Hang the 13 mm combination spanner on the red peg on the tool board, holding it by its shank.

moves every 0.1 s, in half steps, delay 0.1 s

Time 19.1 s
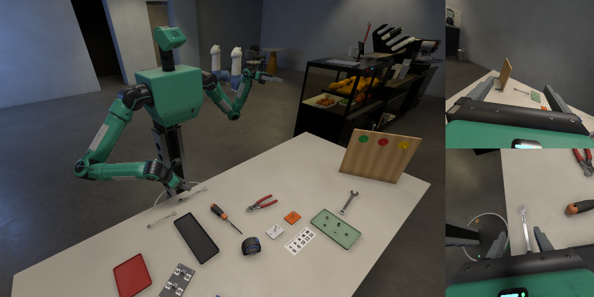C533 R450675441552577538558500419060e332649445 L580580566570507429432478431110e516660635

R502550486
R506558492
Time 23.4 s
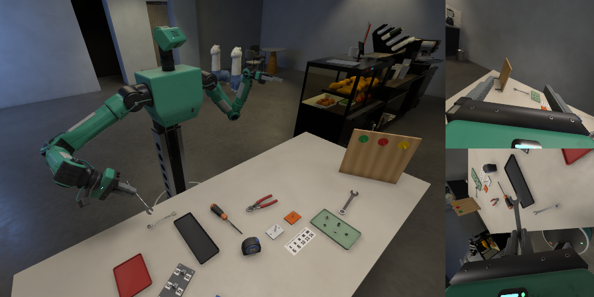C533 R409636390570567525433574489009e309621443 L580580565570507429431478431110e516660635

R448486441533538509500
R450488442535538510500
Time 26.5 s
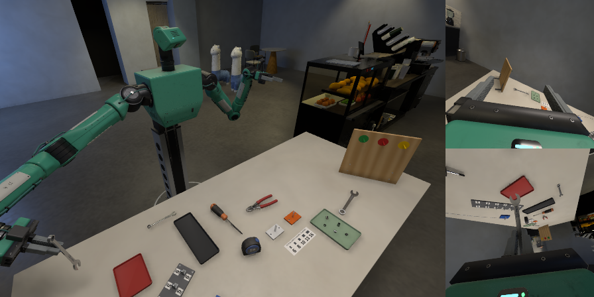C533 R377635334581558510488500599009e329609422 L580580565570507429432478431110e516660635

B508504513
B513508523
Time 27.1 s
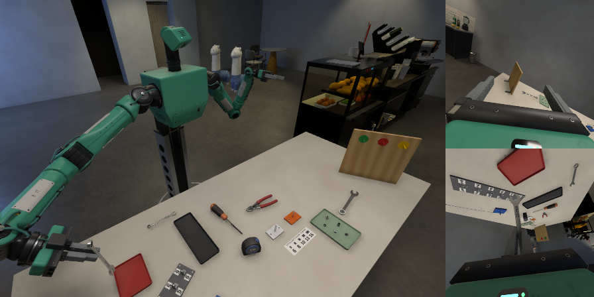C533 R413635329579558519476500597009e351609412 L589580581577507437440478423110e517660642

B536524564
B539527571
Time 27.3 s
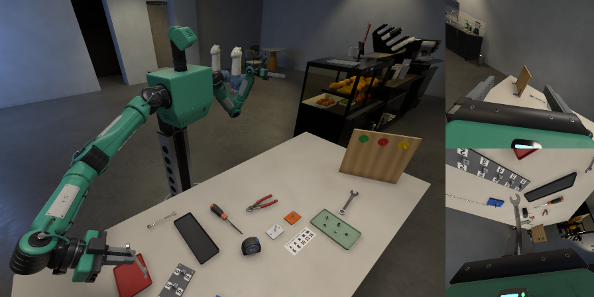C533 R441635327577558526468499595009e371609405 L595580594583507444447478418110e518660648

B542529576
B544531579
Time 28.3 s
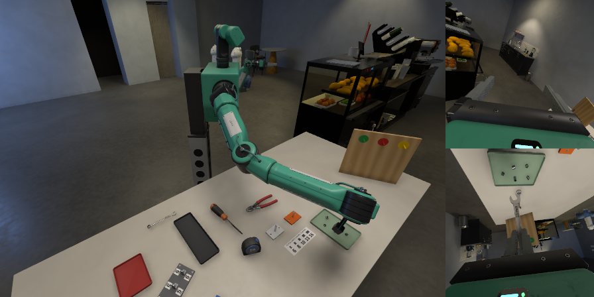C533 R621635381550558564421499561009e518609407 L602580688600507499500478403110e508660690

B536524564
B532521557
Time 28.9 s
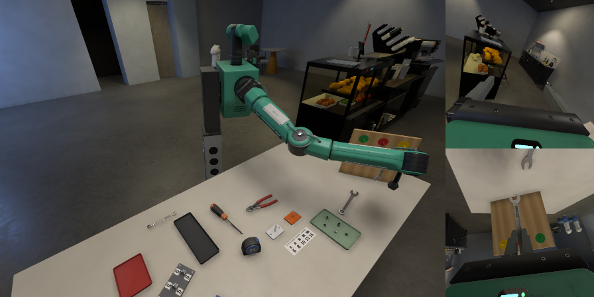C533 R679635431533558574409499542009e576609434 L589580725597507522523478405110e497660706

B507504512
hold
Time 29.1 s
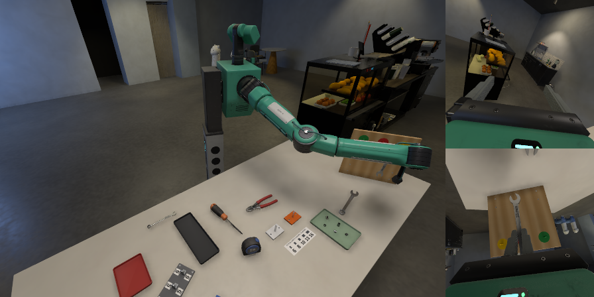C533 R685635437531558575408499539009e584609439 L587580729597507525526478406110e495660707

hold
hold
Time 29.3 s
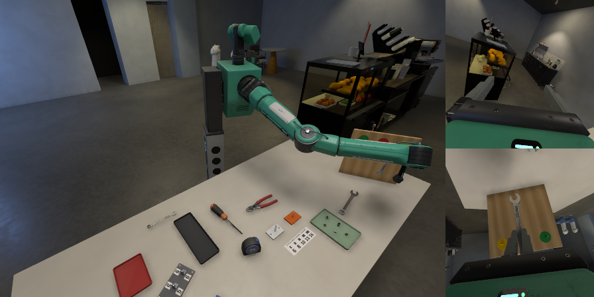C533 R686635438531558575408499539009e586609440 L587580729597507525526478406110e494660708

hold
hold
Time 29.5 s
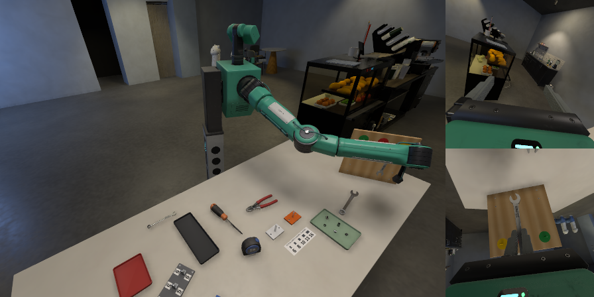C533 R685635437531558575408500539009e585609440 L586580729597507525526478406110e494660708

hold
hold
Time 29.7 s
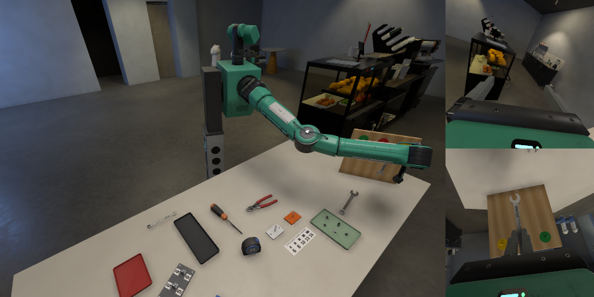C533 R686635438531558575408499539009e586609440 L587580729597507525526478406110e494660708

hold
R504512524
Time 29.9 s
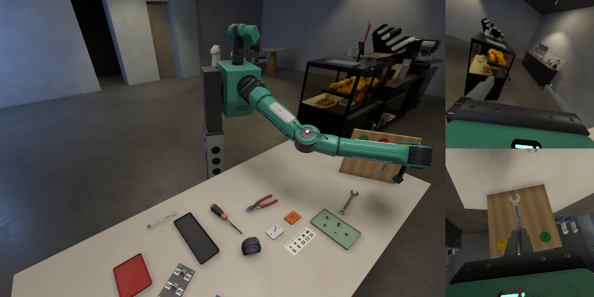C533 R685635438531558575408499539009e586609440 L587580729597507525526478406110e494660708

R515526549
R524534568500502500500
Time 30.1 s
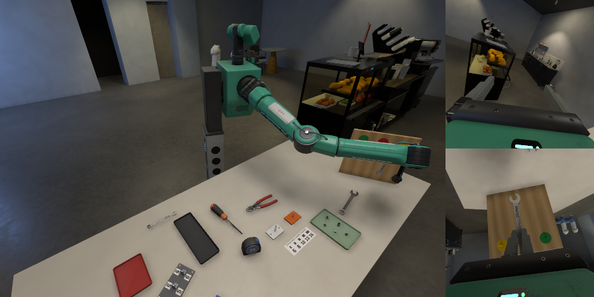C533 R686637441531558575408499539009e585610440 L587580729597507525526478406110e494660708

R528530574
R525522571499502497500
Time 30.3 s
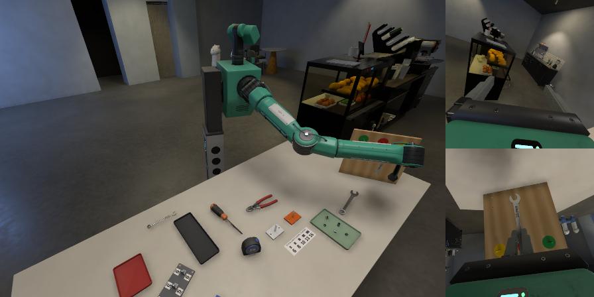C533 R690641448532558575408499540009e585613441 L587580729597507525526478406110e494660708

R520512558499502497500
R515504540
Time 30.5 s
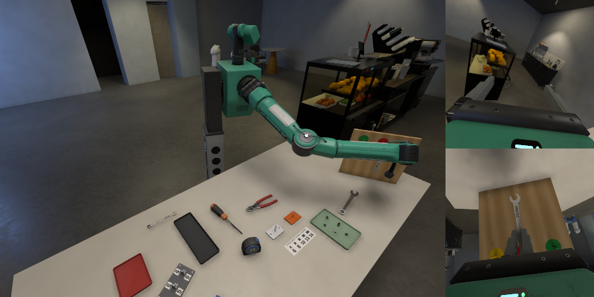C533 R692643455533558574408500540009e585615442 L587580729597507525526478406110e494660708

R509500528
R502498514
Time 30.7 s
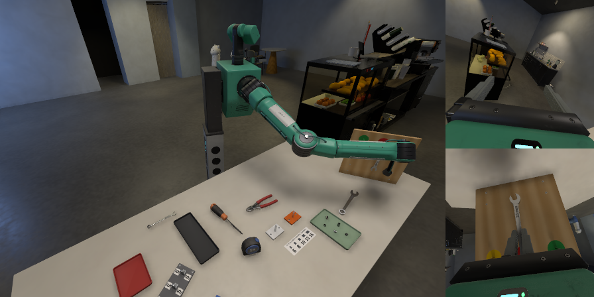C533 R694644459533558574409500540009e586617442 L587580729597507525526478406110e494660708

hold
hold
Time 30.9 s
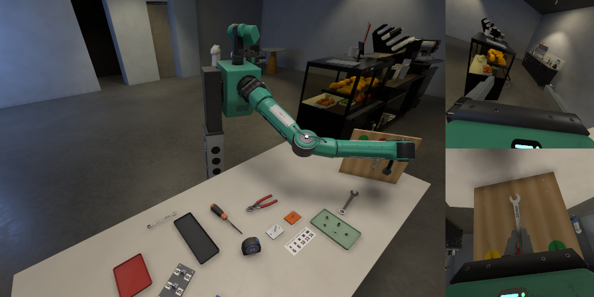C533 R694644460533558574409500540009e586617443 L587580729597507525526478406110e494660708

hold
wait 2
R499498506500502500500
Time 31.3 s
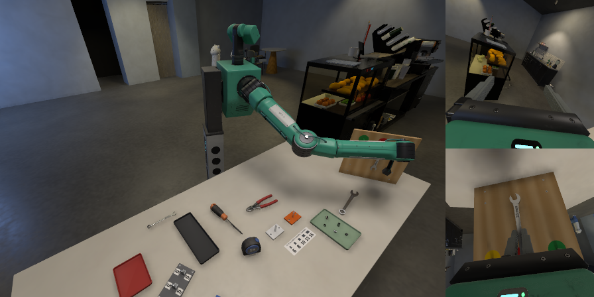C533 R694644460533558574409500540009e586617443 L587580729597507525526478406110e494660708

R501500512
R501498512
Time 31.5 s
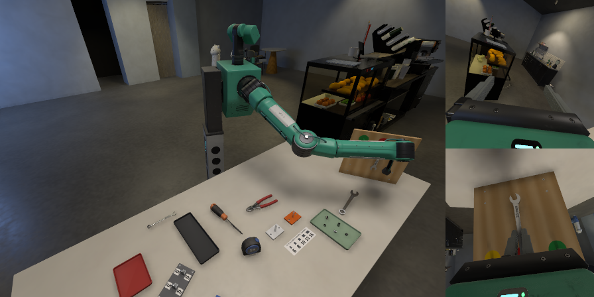C533 R695644460534558574409500541009e586617443 L587580729597507525526478406110e494660708

R501498512
R501496512
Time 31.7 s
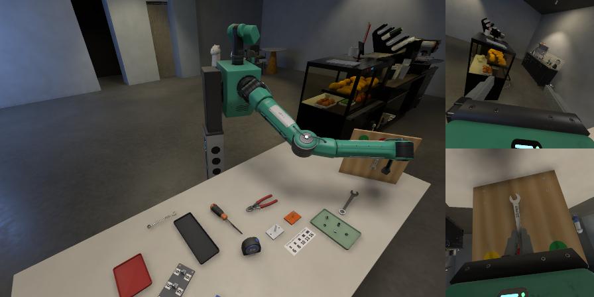C533 R695644461534558574409500541009e586617443 L587580729597507525526478406110e494660708

R503496512
R502496510
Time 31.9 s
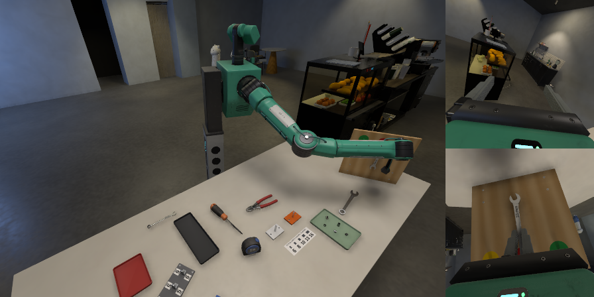C533 R696644462534558574409500541009e586618443 L587580729597507525526478406110e494660708

R502498510
R501498512497500501500
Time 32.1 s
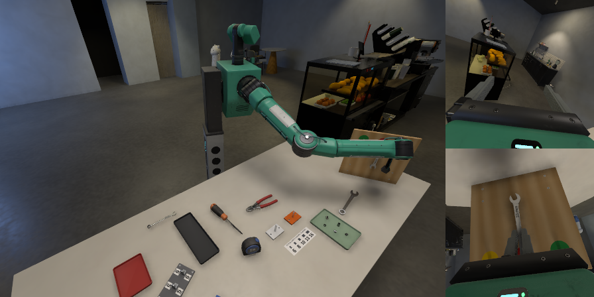C533 R696644463534558574409500541009e586618443 L587580729597507525526478406110e494660708

R501498512
R500498509497500501500
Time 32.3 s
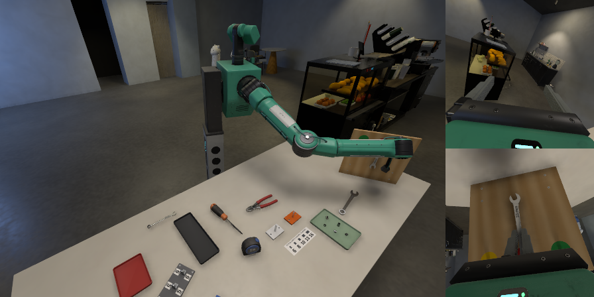C533 R697645465533559573409500541009e587618444 L587580729597507525526478406110e494660708

R500498509496500500500
R500500509495500502500
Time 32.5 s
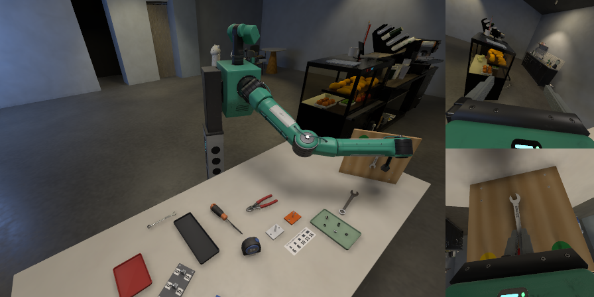C533 R697645465533560573409500541009e587618444 L587580729597507525526478406110e494660708

R501500507
hold
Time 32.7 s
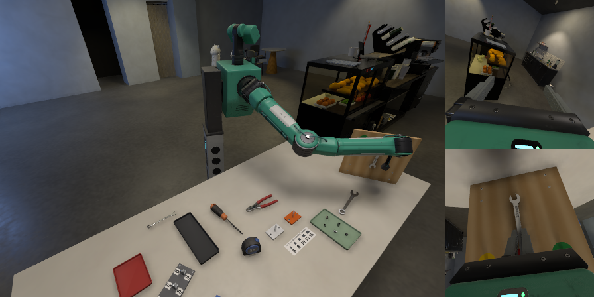C533 R697645466532562572409500541009e587618444 L587580729597507525526478406110e494660708

R498498504
hold
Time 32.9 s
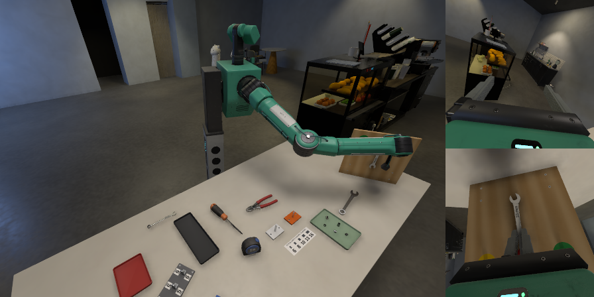C533 R698645466532562572409500541009e588618444 L587580729597507525526478406110e494660708

hold
R497496501498500499537
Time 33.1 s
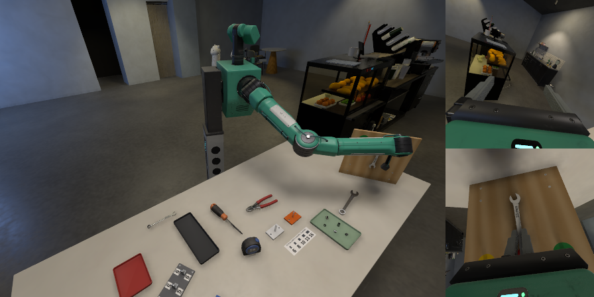C533 R697645467532562572409500541009e588618444 L587580729597507525526478406110e494660708

R497498501
R497498501500500500500
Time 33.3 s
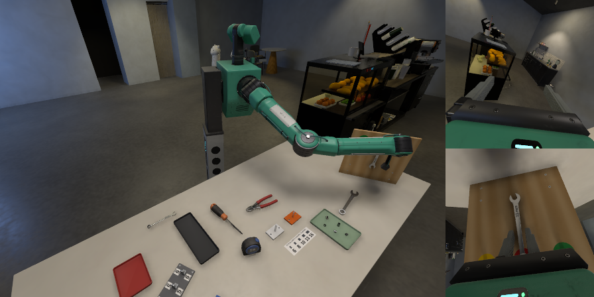C533 R698645467533562571409500541035e588618444 L587580729597507525526478406110e494660708

hold
hold
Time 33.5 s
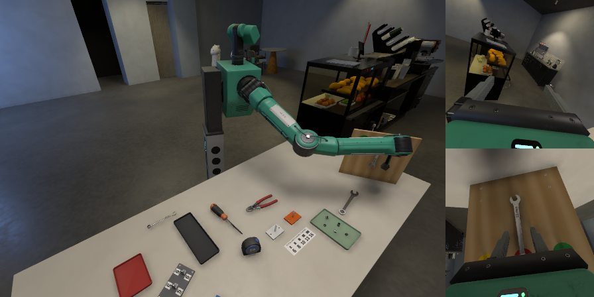C533 R697645467532562572409500541046e588618444 L587580729597507525526478406110e494660708

R492496490
R485494475
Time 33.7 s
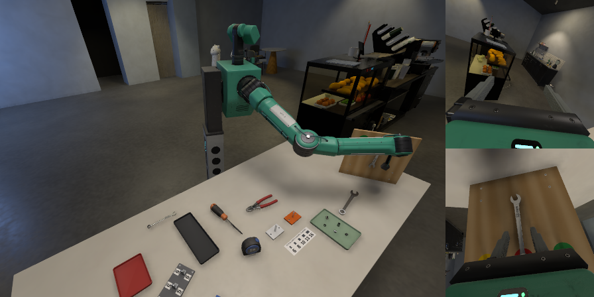C533 R697645467532562572409500541046e588618444 L587580729597507525526478406110e494660708

R476490456
R471488443
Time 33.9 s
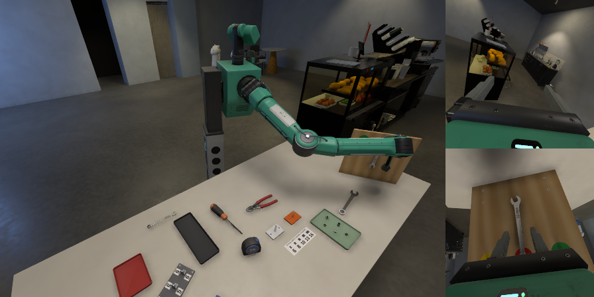C533 R696645463532562572409500541046e587617443 L587580729597507525526478406110e494660708

R466482430
R464476426
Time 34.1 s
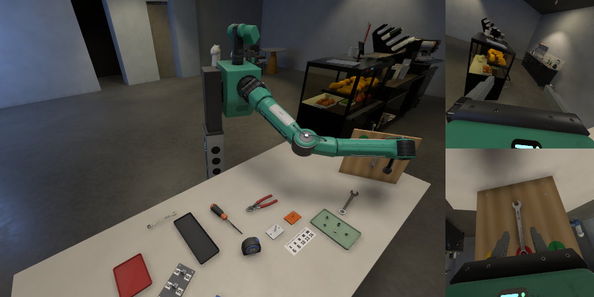C533 R693644456532562572409500541046e585615441 L587580729597507525526478406110e494660708

R464464424
R465458427
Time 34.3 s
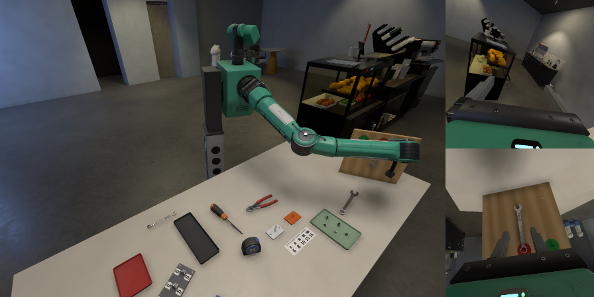C533 R689641448533562572409500541046e583613439 L587580729597507525526478406110e494660708

R471460443502498501500
R477468459
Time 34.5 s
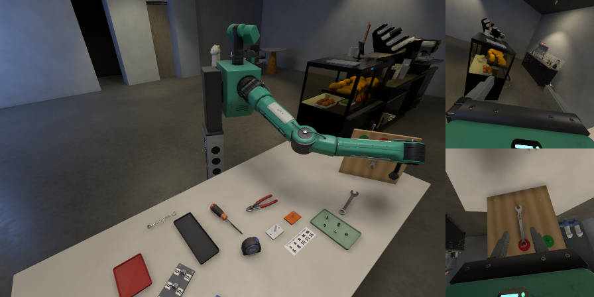C533 R686637440533562572409500541046e582610438 L587580729597507525526478406110e494660708

R488480479500500500500
hold
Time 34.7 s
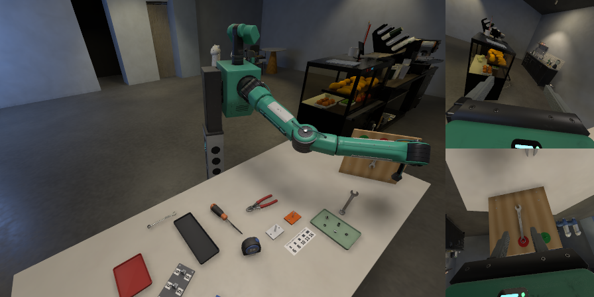C533 R684634437532561572409500541046e583608438 L587580729597507525526478406110e494660708

hold
hold
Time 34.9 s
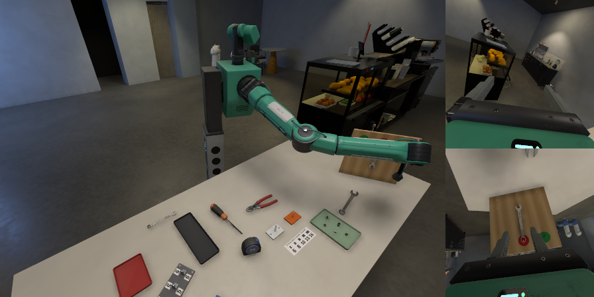C533 R684634436532561572409500541046e582607437 L587580729597507525526478406110e494660708

hold
hold
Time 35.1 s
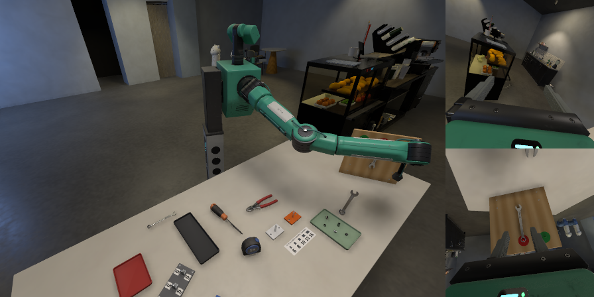C533 R684634436532561572409500541046e582607437 L587580729597507525526478406110e494660708

hold
hold
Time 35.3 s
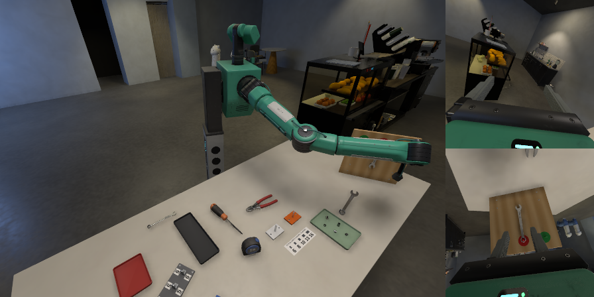C533 R684634436532561572409500541046e582607437 L587580729597507525526478406110e494660708

hold
hold
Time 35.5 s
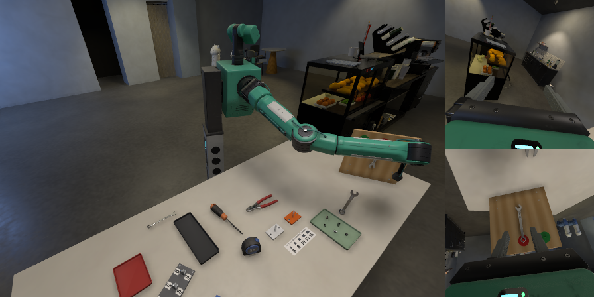C533 R684634436532561572409500541046e582607437 L587580729597507525526478406110e494660708

done
